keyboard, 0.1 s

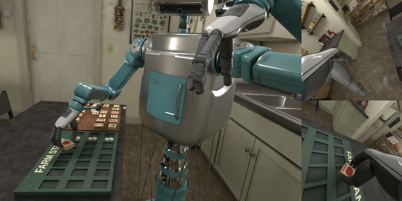R -310 402 707, 0 100 1, -57 1 -82, 35, tips 15 21 124, 21 71 126, 4 72 125. L 118 51 344, 0 100 0, 73 0 68, 96, tips 15 12 123, 21 -106 124, 4 -106 125. Base. Camera 1234, 2 27 96, 100 -9 0

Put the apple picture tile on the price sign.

R> d3 f1 s28 q7 x15
